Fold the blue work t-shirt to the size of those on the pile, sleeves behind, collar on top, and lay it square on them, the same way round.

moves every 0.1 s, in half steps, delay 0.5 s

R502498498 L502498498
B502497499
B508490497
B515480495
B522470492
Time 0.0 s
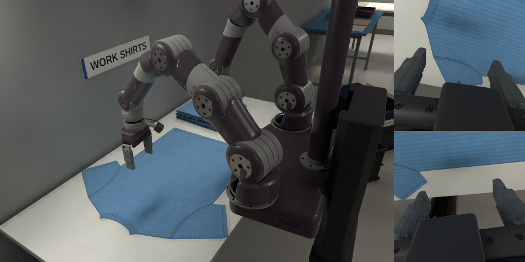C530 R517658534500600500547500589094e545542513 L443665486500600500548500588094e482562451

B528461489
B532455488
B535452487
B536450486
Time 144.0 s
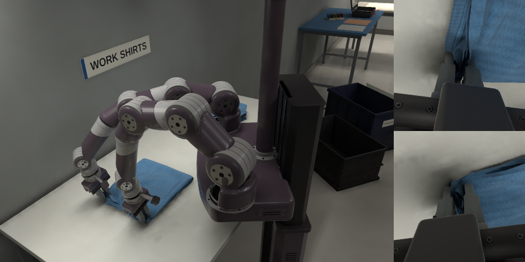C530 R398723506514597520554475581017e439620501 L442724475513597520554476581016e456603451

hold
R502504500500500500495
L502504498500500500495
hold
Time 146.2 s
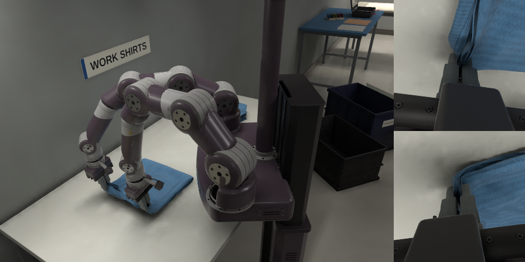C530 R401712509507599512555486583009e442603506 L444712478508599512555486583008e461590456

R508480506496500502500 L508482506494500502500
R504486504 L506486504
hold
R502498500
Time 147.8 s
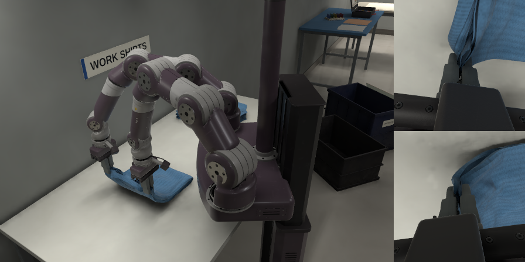C530 R404698515501600502557498582009e448587513 L447698484501600502557497582008e470579460

R510472510494506504500 L504472502494506504500
R510472510494506504500 L504472500494506504500
R510470510494506504500 L504472500494506504500
R510468508494506504500 L504470502494506504500
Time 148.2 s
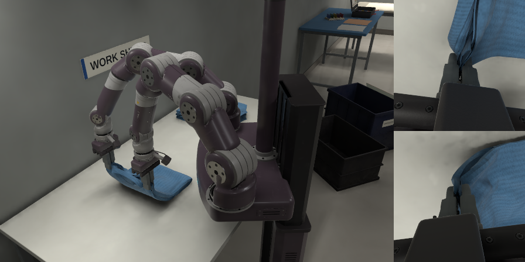C530 R406694517499600499558501581009e451583516 L448694484499600500559501581008e473576461

R510468508494508506500 L502468500494506504500
R510468510494508506500 L500468498494508506500
R510466510494508506500 L500468498492508506500
R510466508494508504500 L500468496492508506500
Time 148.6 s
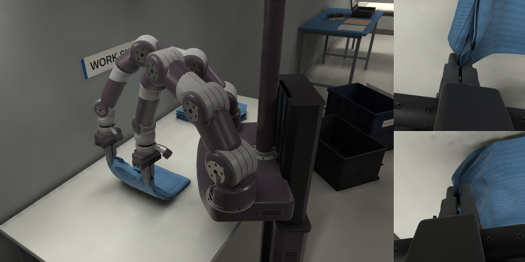C530 R408688519496600495561507579009e455577518 L448688485496600495562506579008e477572460

R508466506494508506500 L498466496494510506500
R508466506494510506500 L498466494494510506500
R510466506492510506500 L498464494492510508500
R510464508492512508500 L496466492492510508500
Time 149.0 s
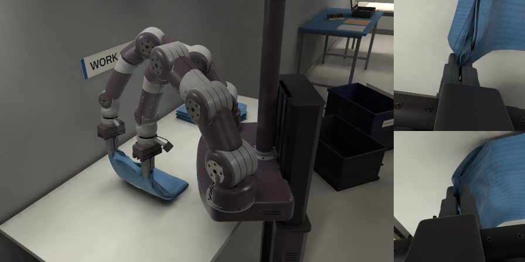C530 R410681522491599490565514575009e460572521 L448681486492599491566512574008e480568460

R512464508494512508500 L494466492494512506500
R512464506494512506500 L494466492494514506500
R512464508494514506500 L494464492492514508500
R512464508494514508500 L494464492492514508500
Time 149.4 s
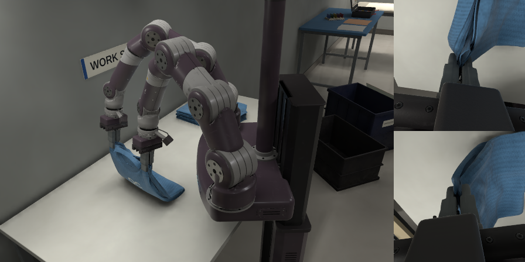C530 R411674524486598486569520569009e466566523 L448674485486598487570519569008e484564458

R514464508494514508500 L492466492494514508500
R514464506494514508500 L492466492494514508500
R512464506494516508500 L492466492494514510500
R514466506494516508500 L490466492496514510500
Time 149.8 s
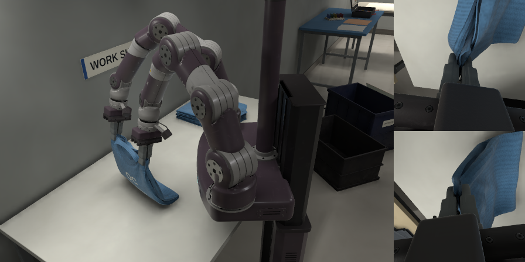C530 R414666526479596482574527562009e472561524 L446666484480597483575526561008e487561456

R514466504496514506500 L490468492496516508500
R514466504496514506500 L490468492496516506500
R514468504496516508500 L490468492496514508500
R514468502496516508500 L490468492496514508500
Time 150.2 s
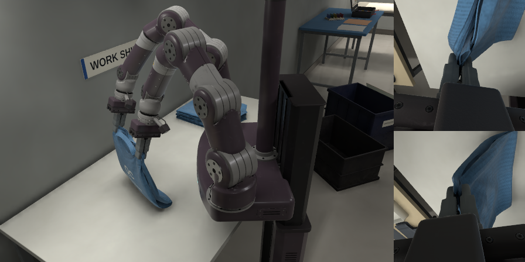C530 R416660528472594481578534553009e480556524 L444660483473595481578533553008e490557453

R514470502498516506500 L490468492496516508500
R514470502498516506500 L488470492498516508500
R514470500496514506500 L488472490498514508500
R514472500496514506500 L488472490498514506500
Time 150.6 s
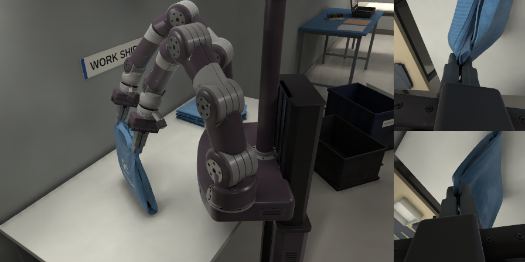C530 R419652530464591481581540542009e488552523 L441652481464592482582540541008e493554449

R512472498498516506500 L486472492498514506500
R512472498500516506500 L486474492498514506500
R512474496498514506500 L488476490498514506500
R512476496498514506500 L488476492498514506500
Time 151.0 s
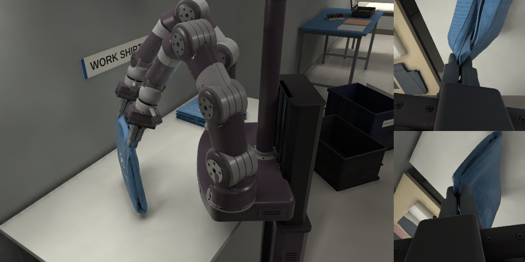C530 R422645531457589484583546531009e495549521 L438645480457589485584545530008e496552445

R512478498500514504500 L486476492498514506500
R512478496498512504500e520486490 L486478492500514506500e504498490
R510478496498512504500 L488480494500512506500e506494484
R508482496500512504500 L488480494500512506500e508494486
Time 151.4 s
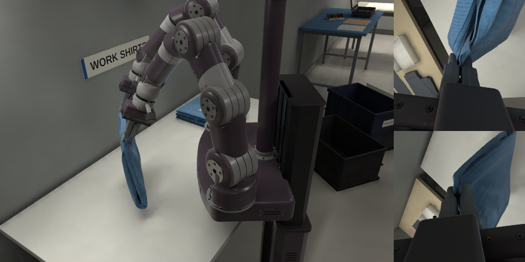C530 R424639531451586488584550520009e503547518 L435639479452587488584550521008e498549441

R508484496500512504500e512500494 L490482494500512504500e506494488
R508482496500512504500 L492484494500510504500
R510484494500510504500 L492484496500508504500
R508486494500508502500 L492486496500508504500
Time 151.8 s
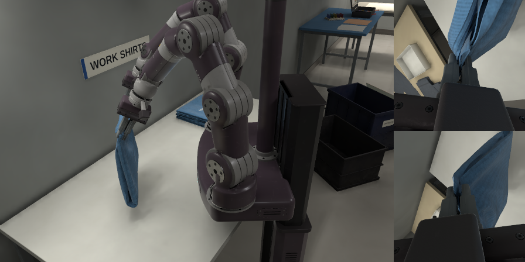C530 R427635530447584492584554512009e509545515 L432635477447585493584553511008e499548437

R506488496500508502500 L492488496500508502500
R506490498500508502500 L492490496500508502500
R504492498 L496492498
hold
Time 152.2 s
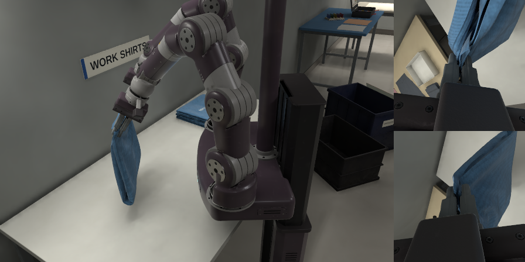C530 R428631530444583497583556504009e513543513 L429631476444583498583556504008e501546435

hold
L502500498
hold
hold
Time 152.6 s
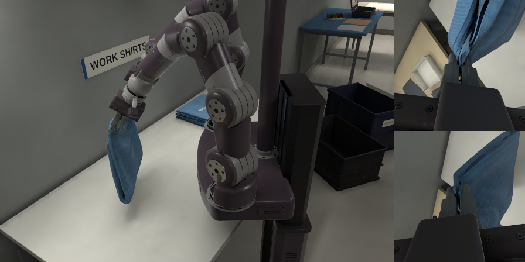C530 R429629529442582500582558499009e517542512 L427629476443582501582557499008e501546433

hold
hold
hold
hold
hold
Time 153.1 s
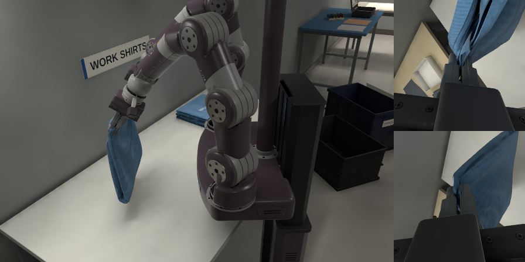C530 R429628529442582501582558499009e517542512 L427629476442582501582558499008e502546433

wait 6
B500499500
B498495497
B495490493
B492483490
B488476487
B485471483
B483466479
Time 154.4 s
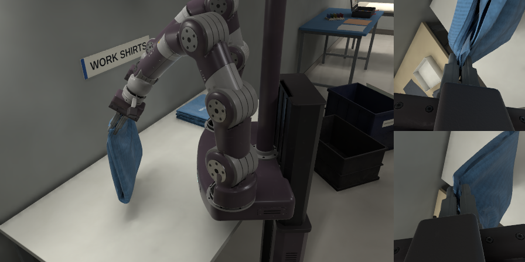C530 R429628529443582501582557499009e517542512 L427629476443582501582557499008e502546433

B481460476
B478456474
B476452472
B474448469
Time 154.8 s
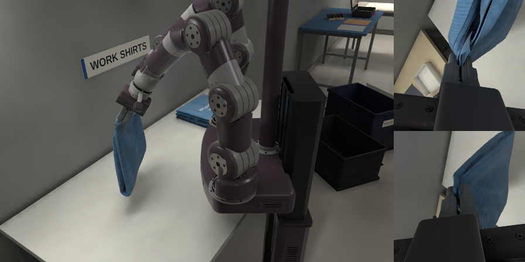C530 R436628541443582503582557496009e522542519 L432629488443582504582557496008e504546441

B472444467
B470442465
B469440464
B468439463
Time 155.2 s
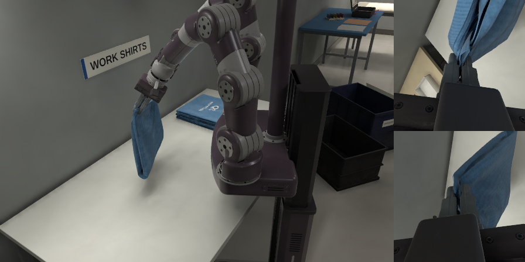C530 R452629566443582507581557490009e535542537 L443629514443582508581557490008e512546460

B468437463
B468437463
B468438463
B468439463
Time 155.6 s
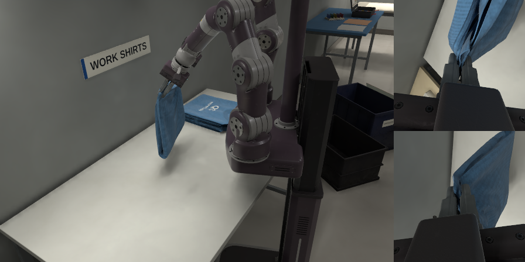C530 R477629599444582513580557481009e556542560 L463629548444582514580557481008e524546486

B469441464
B471442465
B472445467
L500498496500500500497 B474449470
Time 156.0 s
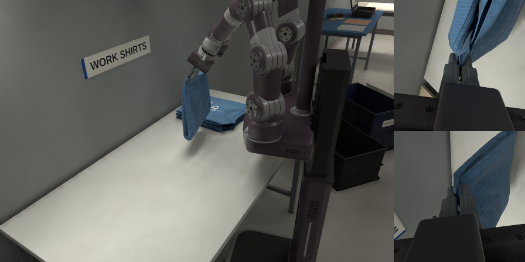C530 R508629632446582519577558472009e582542585 L488629583446582520577557472008e542546514

L498498496500500500497 B476453472
L498498494500500500497 B478457474
L498498496500502500497 B481461477
L500498496500502500497 B484466480
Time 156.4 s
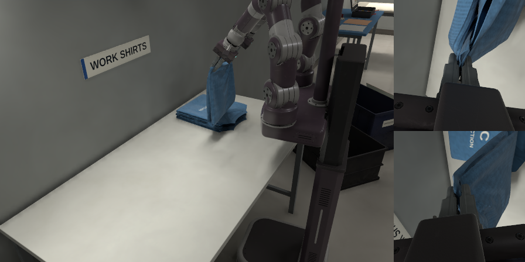C530 R542628660448582525573558464009e610542604 L516628613448582526573558464008e562546539

L498500496500500500497 B486472483
L496500496500500500497 B489478487
L496498496500500500497 B492484491
L496498496500500500497 B495490494
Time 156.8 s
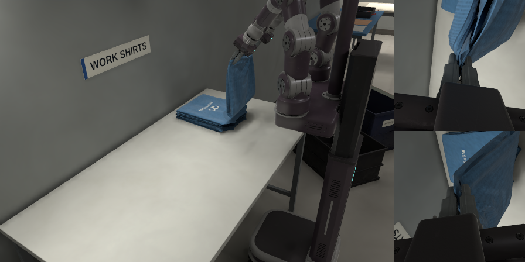C530 R569629678450582529570558458009e633542618 L540628634451582530570557458008e580546557

L498500496500500500497
L498500498500500500497
L496500498500502500497
L498498498500502500497
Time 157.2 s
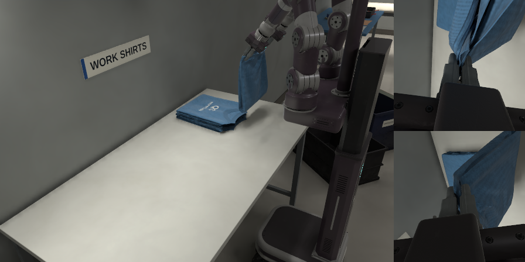C530 R585629687452582532568558455009e648542625 L553628644452582532568558454008e592546567

L502498500500500500497
L504498500500500500497
L502498498500500500497
hold
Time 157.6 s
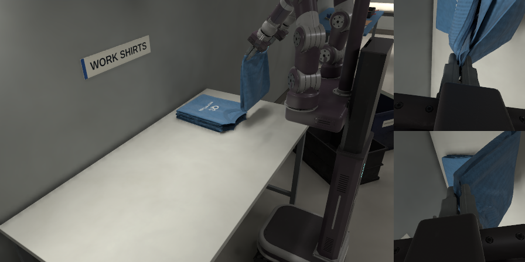C530 R588628689452582532568558454009e651542626 L556628646452582532567558454008e594546569

L500498498502500500497
L500498498
hold
hold
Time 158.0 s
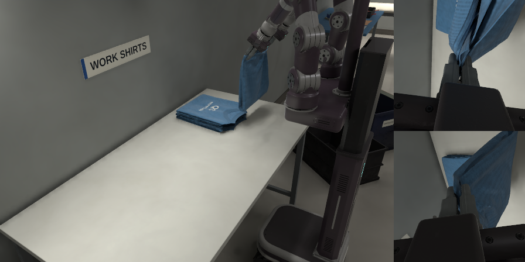C530 R588628689452582532567558454009e651542626 L556628646453582532567557453008e594546569

hold
hold
hold
hold
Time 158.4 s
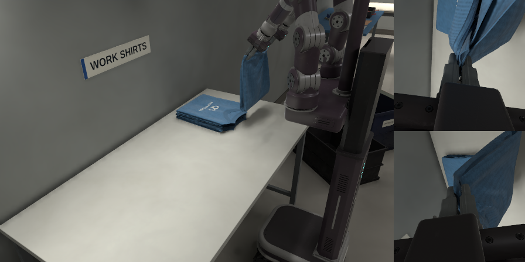C530 R587628689452582532568558454009e651542626 L556628646453582533568558454008e594546569

hold
hold
hold
hold
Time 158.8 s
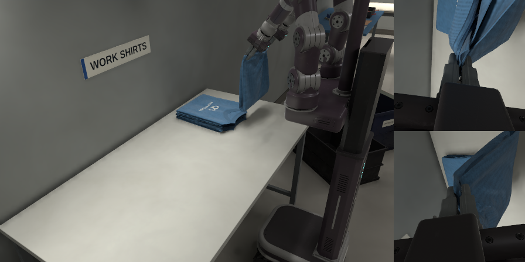C530 R588628689452582532568558454009e651542626 L556628646453582533567558454008e594546569

R498498498 L498498498
R494498498 L496498500
R492498500 L494498502
R490498502 L490498502
R486496502 L486498502500500502500
R484496504502500502500 L484496504
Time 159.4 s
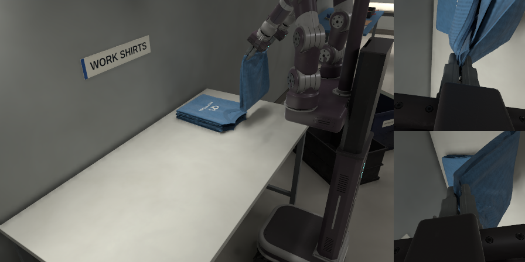C530 R588628689452582532568558454009e651542626 L556628646453582533567558454008e594546569

R480496506502500504500 L480496504502500502500
R476496506502502504500 L476496506502500504500
R472498506 L472496508502500504500
R468496508502500504500 L468496510502500504500
